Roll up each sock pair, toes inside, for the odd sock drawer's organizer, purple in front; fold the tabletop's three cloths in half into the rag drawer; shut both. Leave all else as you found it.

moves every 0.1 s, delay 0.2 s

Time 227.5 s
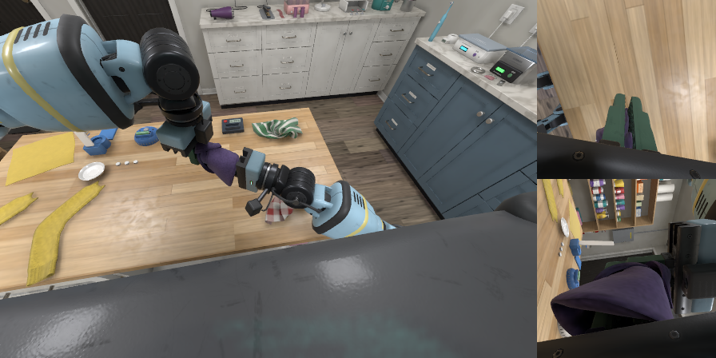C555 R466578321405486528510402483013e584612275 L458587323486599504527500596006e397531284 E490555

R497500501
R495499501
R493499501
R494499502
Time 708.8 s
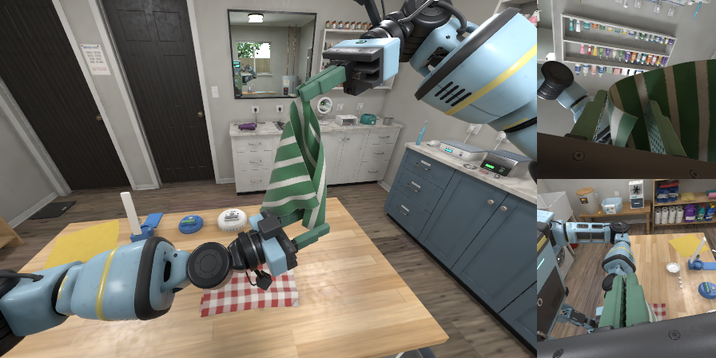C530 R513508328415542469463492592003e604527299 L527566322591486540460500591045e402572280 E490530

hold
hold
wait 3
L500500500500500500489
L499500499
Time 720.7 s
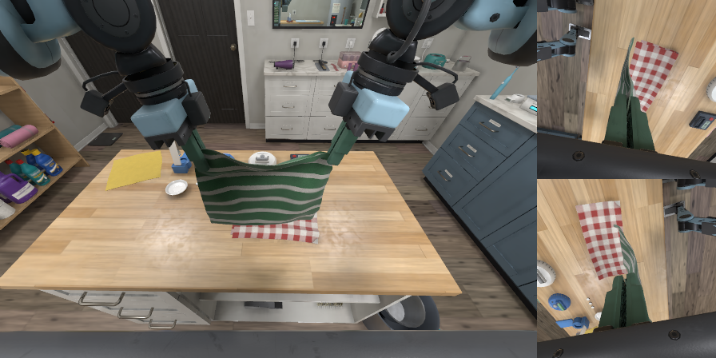C545 R529554315479598500501500400003e604496274 L471558315518598500500500600003e393499276 E500545

B497525500
B497528501
B496530501
B495532500
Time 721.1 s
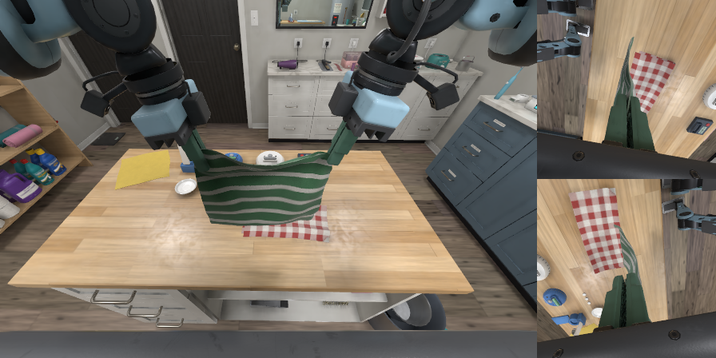C545 R529554315479598500501500400003e603496274 L471558315518598500500500600003e393499276 E500545

B495535500
B495536500
B495538500
B495538500
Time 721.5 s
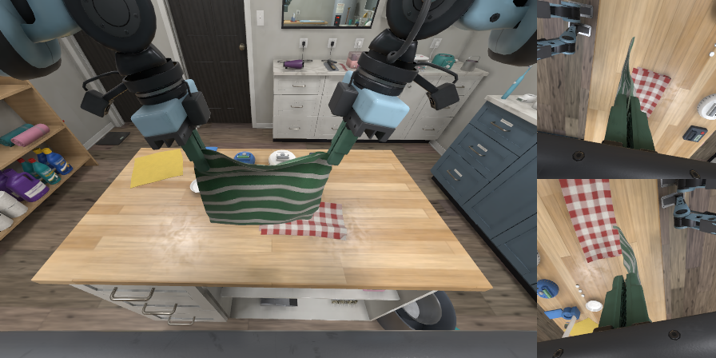C545 R529554315479598500501500400003e603496274 L471558315518598500500500600003e392499276 E500545

R500500500 B495538501
B495538501
B495537500
B495536500
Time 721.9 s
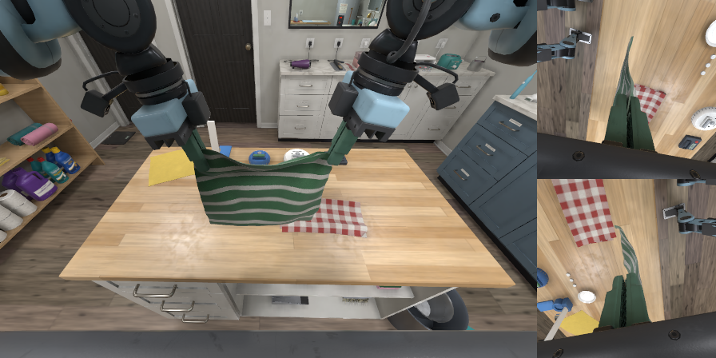C545 R529554315479598500501500400003e603496274 L472558315518598500500500600003e392499276 E500545

B496535500
B496533501
B496531501
B496528500
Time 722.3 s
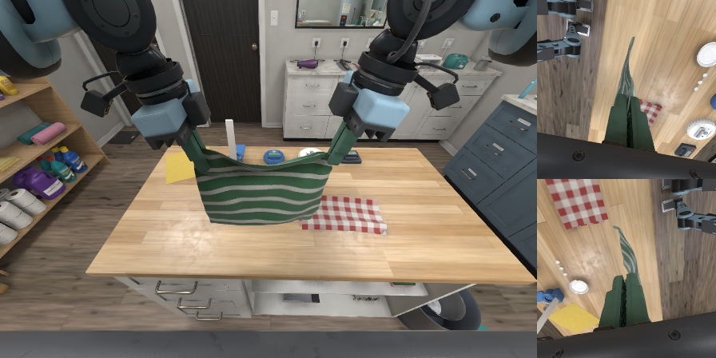C545 R529554315479598500501500400003e606496274 L472558315518598500500500600003e395499276 E500545

B497525500
B497522500
B497519500
B498515500
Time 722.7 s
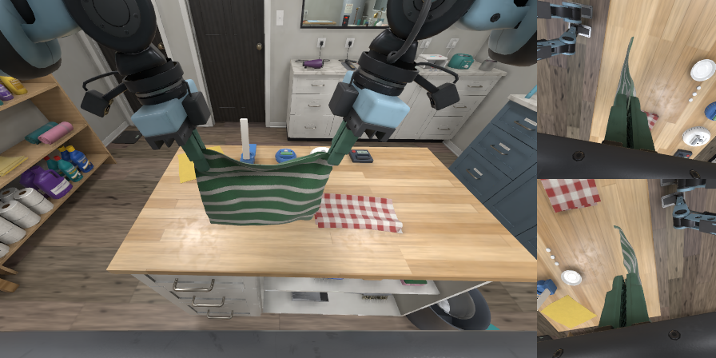C545 R529554315479598500501501400003e606496275 L472558315518598500500500600003e395499276 E500545

B499511500
B499507500
hold
hold
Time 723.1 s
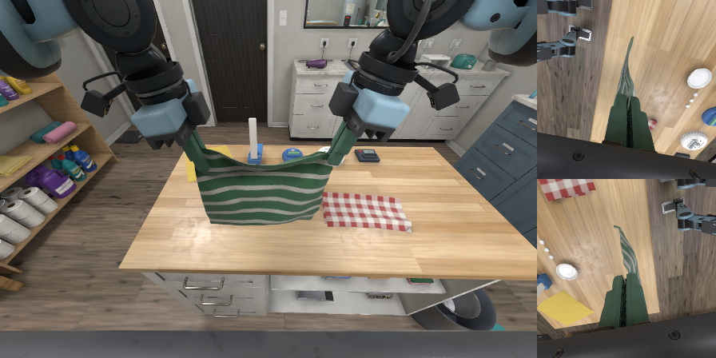C545 R529554315479598500500501400003e606496275 L472558315518598500500500600003e395499276 E500545

hold
hold
hold
R500503499 L499504499
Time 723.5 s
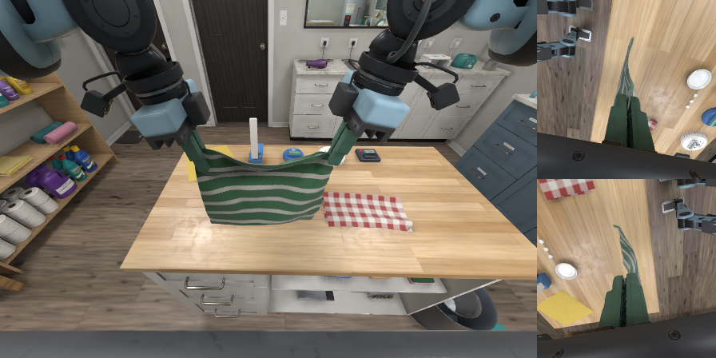C545 R529554315479598500501500400003e605496274 L472558315518598500500500600003e394499276 E500545

R501508498 L499508498
R503514496499500501500 L499514497499500500500
R503518495498500501500 L499519496498500500500
R503521494498501501500 L498523495
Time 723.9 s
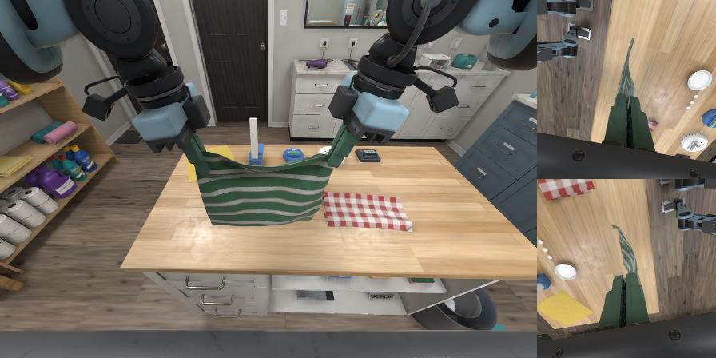C545 R529557314479598500501500400003e607497275 L471560314518598500500500600003e394500277 E500545

R503523493498501501500 L497525494499501500500e496508503
R504523493498500501500 L498524494498501500500e498506503
R504523494498500501500 L498524495e499507504
R504523496498500501500 L498524495498500500500e498508504
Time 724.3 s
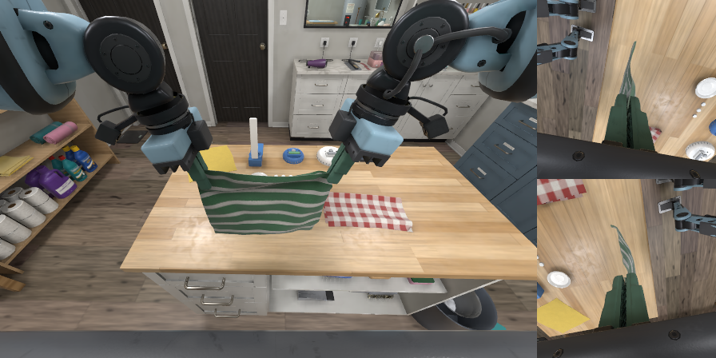C545 R531566311477597497500497400003e609501276 L470570312518598497500502600003e393504278 E500545

R503521499498500501500 L498523497
R502518503497500500500 L498521501498500500500
R502516508497500500500 L498519505497500500500
R501515512496501500500 L499516510496500500500
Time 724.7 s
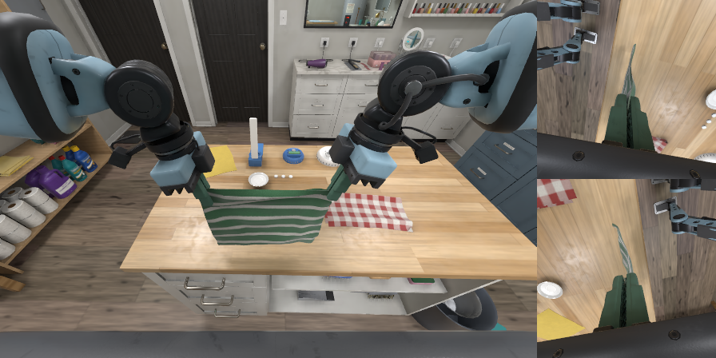C545 R532575310476597494500494400003e610505278 L470580310518598495500505600003e392508281 E500545

R501514514496501500500 L499514513496500500500
R501513515496500500500 L499513515496500500500
R501512516496500500500 L500513516496500500500
R501511517496500500500 L500512517496500500500
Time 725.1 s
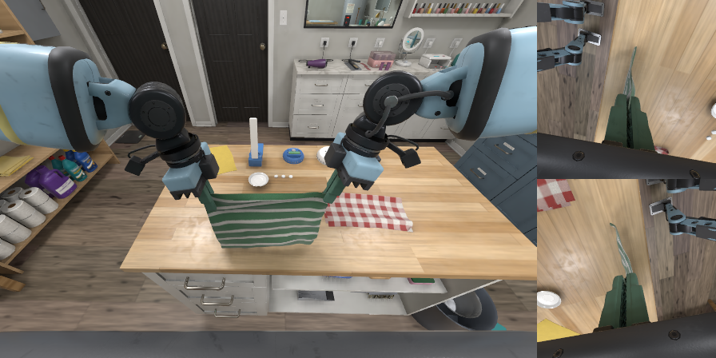C545 R532581314476596489499489401003e609508281 L469587313518598490501510600003e394512284 E500545

R501510518497500500500 L499510518496500500500e510509510
R501510519497500500500 L499509519497500500500e513506510
R501509519497500499500 L499509520497500500500e512508510
R501510519497500499500 L500510520497500500500
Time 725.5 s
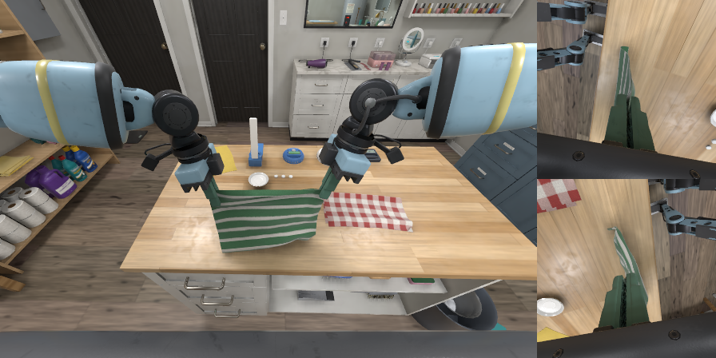C545 R532586323475595484500483401003e604514288 L470593322518597483501517599003e399517290 E500545

R501510519497500500500 L499510521497500500500
R501509519497500500500 L499509521497500500500
R501510519 L500510520497500500500
R501511519 L500511519
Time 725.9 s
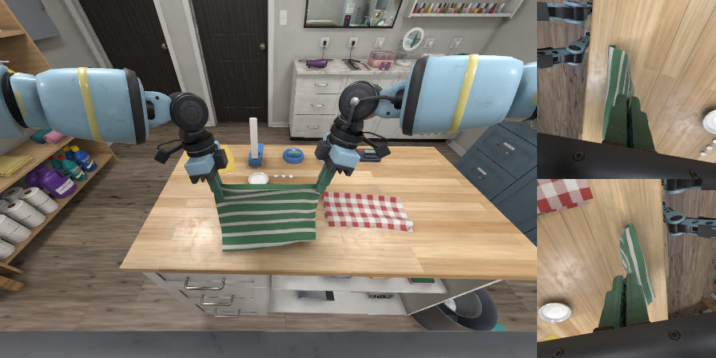C545 R532590330476595479500479402003e600518291 L470596329518596480501521598003e402521293 E500545

R501512519 L499512519
R501513518 L499513519501500500500
R501514517502500500500 L499514519502500500500e512510507
R501514517 L499515519e512508505
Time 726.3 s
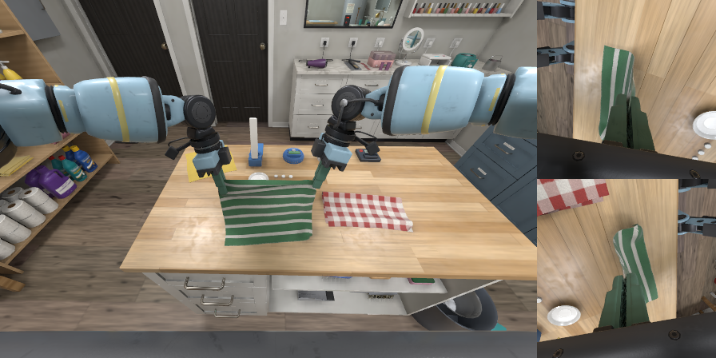C545 R532595339475594478500477403003e594524296 L470602338518596477501523597003e409528298 E500545

R502514518502500499500 L500515519502500500500
R501515518502500499500 L499515519502500501500
R501515518502500500500 L499514519503500501500
R501513517502500500500 L499514518
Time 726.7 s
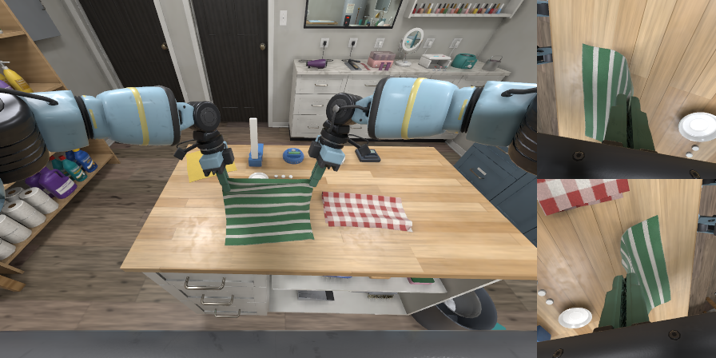C545 R532601346476595480500479402003e591528299 L470608345518596479501521598003e413532300 E500545

R501512515502500500500 L500513516502499499500
R501509512 L499510512
R501506508 L499506509501500500500
R501502504501500499500 L499502505
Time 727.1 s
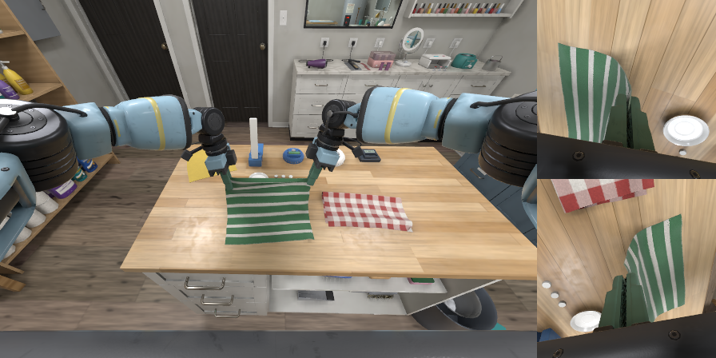C545 R532608353475595482500482402003e585535301 L470615353518597482500518598003e418539302 E500545

hold
hold
hold
hold
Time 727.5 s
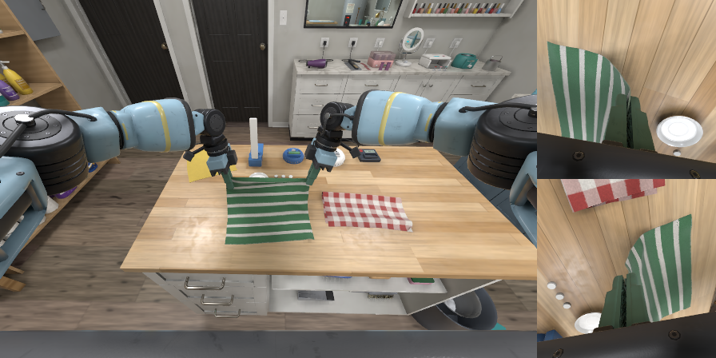C545 R532609355476596483500482402003e585535302 L470616355518597482501518598003e420539303 E500545

R501499500502500501500 L499499499502500500500
R501498498505499501500 L499499498504499500500
R500497496510498502500 L498498495507498500500
R500497495513498503500 L499497493509498501500
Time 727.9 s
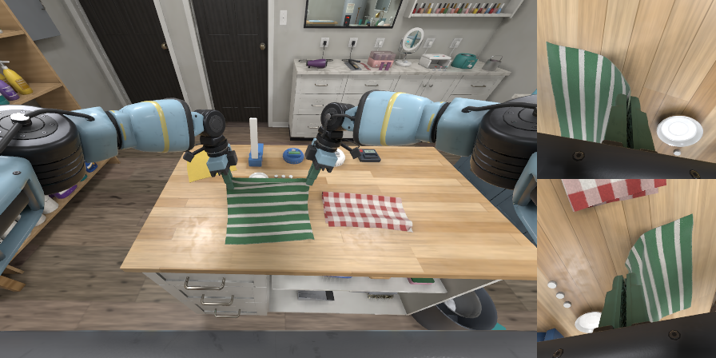C545 R532609354475596486501486401003e587534301 L470616354518597485500515599003e418538302 E500545

R500497493515497504500 L499496491511497501500e482479492
R500498492516496504500e524484487 L499496490512497500500e483477491
R500500492514497504500 L499496490512497500500e484481491
R501502492512498504500 L499497490512498500500e484487491
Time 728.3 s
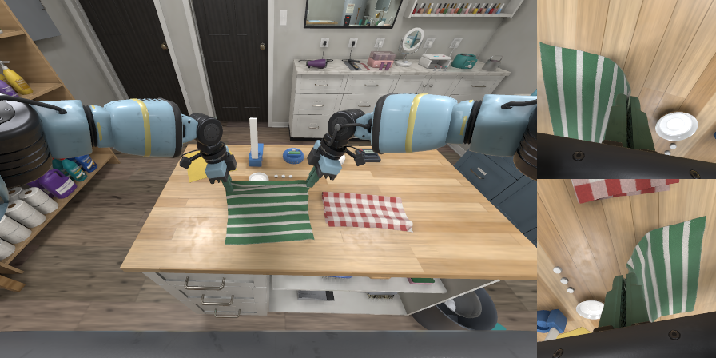C545 R532609351470595505505507400003e597528296 L470615350517599501497500600003e410530299 E500545

R501506491510499503500 L499501490511498500500e485495493
R501507491509499503500e515500492 L499502491511498500500e486499494
R502509490508499503500e518507492 L499505492510499501500e488501495
R502508490509499504500e518511491 L500505492510500501500e490500496
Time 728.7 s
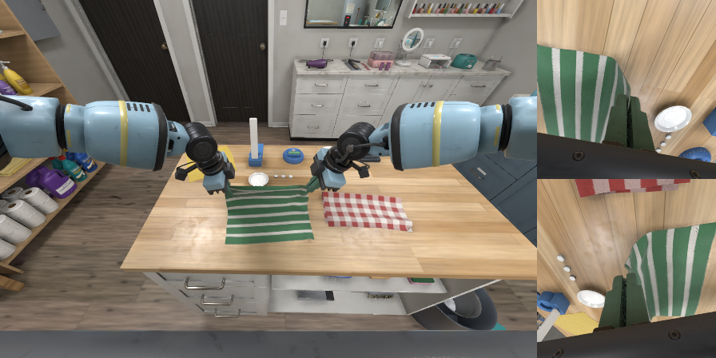C545 R532610348466592518507521403003e602526293 L470615347516597516494485599003e406527296 E500545

R502508490509499504500e518512491 L499506492510500501500e492503497
R501508490508499503500e517515491 L499507491509500500500e492505497
R502510490508499503500e517519491 L499508491509499500500e492508498
R502508491508499503500e518521490 L499506492510499501500e493509498
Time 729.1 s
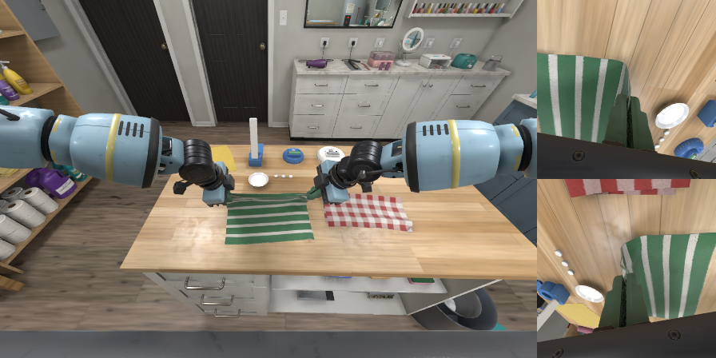C545 R532615343460587530507535407003e611532289 L470619342515594531494469595003e401529295 E500545

R502510490507499503500e517522490 L500508492509500501500e495510499
R502508491507500503500e515520490 L500506493509500500500e496508499
R502508492506500502500e513520490 L499506493508500500500
R502508492506499502500e512521490 L499507493508499501500
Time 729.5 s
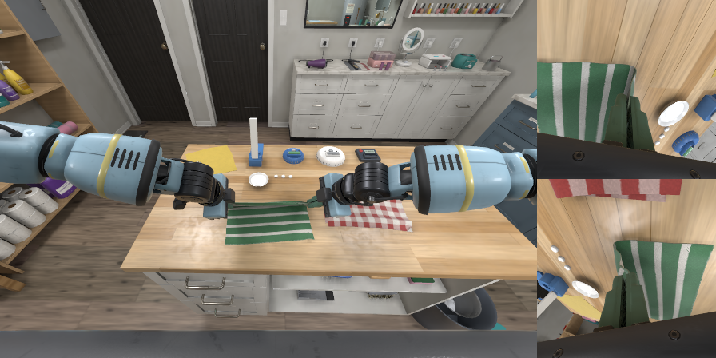C545 R532619339456581538506545411003e617541285 L470622339515589543494457590003e399533294 E500545

R502507492506499502500e512520489 L499506493507499501500
R502509491506499502500e511522488 L499507492507500500500
R502508492506499502500e511521487 L499505494507500500500
R502508492506499502500e510521487 L499507493507500501500
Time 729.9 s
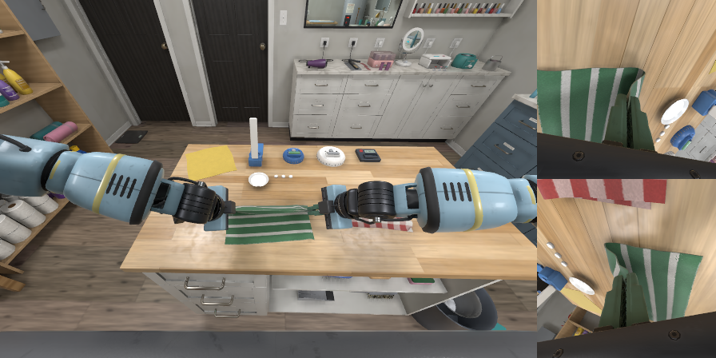C545 R532622335453577543506552415003e621547282 L471624335514585551495449586003e398536294 E500545

R502508493505500502500 L499507494506500501500
R503506494505500501500 L499506494506499500500
R502506494505500501500 L499505495505499500500
R502506494504500501500e506517489 L499505495504500500500
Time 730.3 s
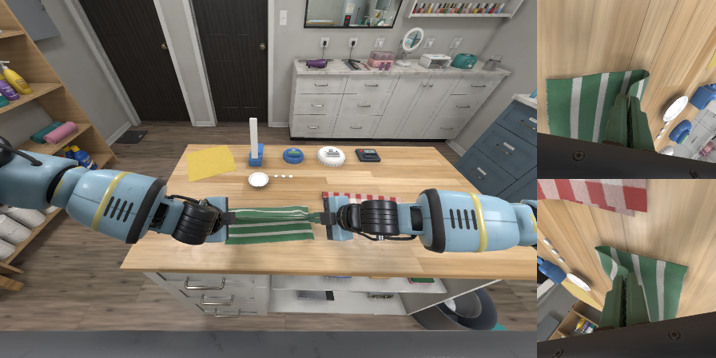C545 R532625332450572549505559419003e625556277 L471627333514580559495441581003e398541295 E500545

R502505495503500500500e505516489 L499504496503500500500
R502505495503500500500e504513490 L499504496502499500500
R502502497502501500500e503510492 L499502498502499500500
R502503498501501500500e503508494 L499503498502500501500
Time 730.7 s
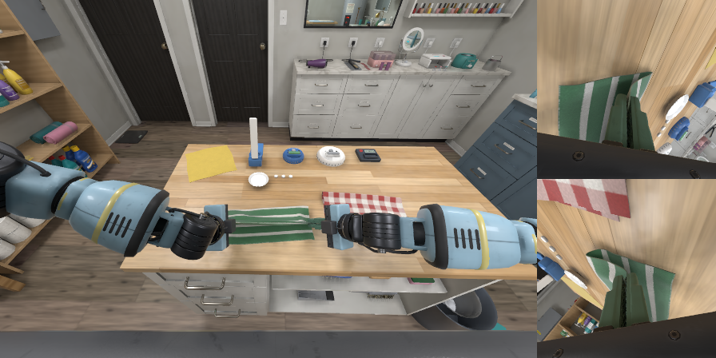C545 R533628329449568552506564423003e627564273 L471629330514576563495437577003e398546295 E500545

R502501500e502504496
hold
hold
hold
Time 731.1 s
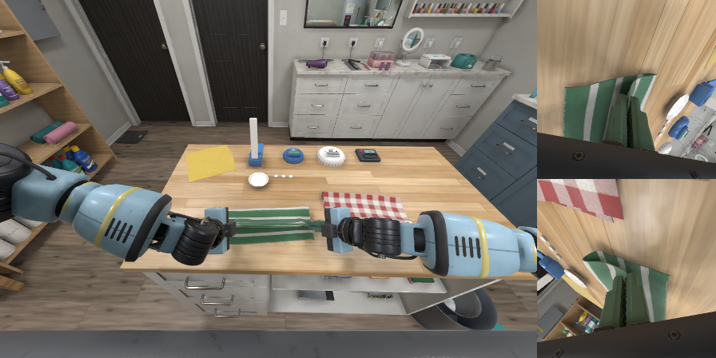C545 R533628329449568553505564423003e627566271 L471630329513575564495436576003e398547295 E500545

hold
R502499500
R501499499501500500500e502505496 L499499499501499500500
R500499498502499500500e502508494 L499499498502499500500
R500499497503499500506e502507494 L499499497503498500506
